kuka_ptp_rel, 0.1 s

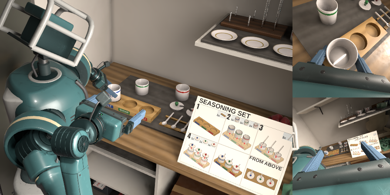R joints 49 48 31 132 -62 89 19, 278 -225 569, 45 88 -15, 88 -47 -11, 110. L joints -41 20 66 104 -107 65 -42, 194 615 81, 67 13 -73, 20 -98 1, 74. Torso joints 501. Base. Camera 320 -978 1089, 2 84 -55, 100 0 4

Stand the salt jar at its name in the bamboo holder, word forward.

L: PTP_REL {A1 0.11, A2 -0.10, A3 -0.22, A4 -0.30, A5 -0.03, A6 -0.24, A7 -0.32}
L: GRIP(64.0)
